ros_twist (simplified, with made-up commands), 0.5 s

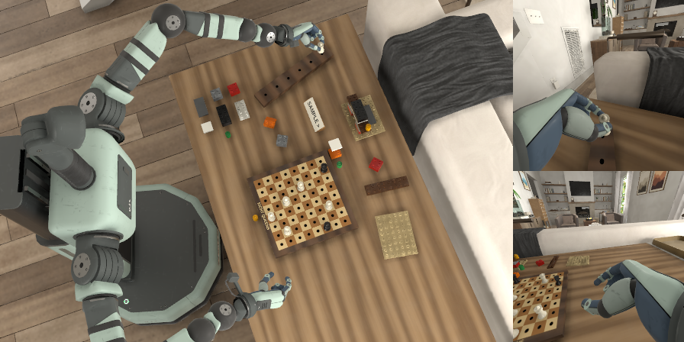R 509 -241 159, 26 72 -65, 94 -34 1, 18, tips 13 18 104, 13 61 105, 5 36 62, -8 33 55. L 676 469 101, 59 -34 -73, -51 -86 -1, 4, tips 13 -28 104, 13 -53 105, 6 -38 53, -9 -35 48. Base. Camera 595 -526 1868, -7 32 -94, 99 -5 -9

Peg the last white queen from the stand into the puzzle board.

right_twist: {linear: {x: 0.000, y: 0.000, z: 0.000}, angular: {x: 0.00, y: 0.00, z: 0.00}}
right_gripper: {position: 0.018}
right_thumb: {thumb_x: 0.000, thumb_y: 0.000, thumb_z: 0.000}
right_index: {index_x: 0.000, index_y: 0.000, index_z: 0.000}
right_middle: {middle_x: 0.000, middle_y: 0.000, middle_z: 0.000}
right_ring: {ring_x: 0.000, ring_y: 0.000, ring_z: 0.000}
left_twist: {linear: {x: -0.072, y: -0.198, z: 0.024}, angular: {x: 0.00, y: 0.00, z: -0.34}}
left_gripper: {position: 0.000}
left_thumb: {thumb_x: 0.000, thumb_y: 0.000, thumb_z: 0.000}
left_index: {index_x: 0.000, index_y: 0.000, index_z: 0.000}
left_middle: {middle_x: 0.000, middle_y: 0.000, middle_z: 0.000}
left_ring: {ring_x: 0.000, ring_y: 0.000, ring_z: 0.000}
cmd_vel: {linear: {x: 0.000, y: 0.000}, angular: {z: 0.000}}
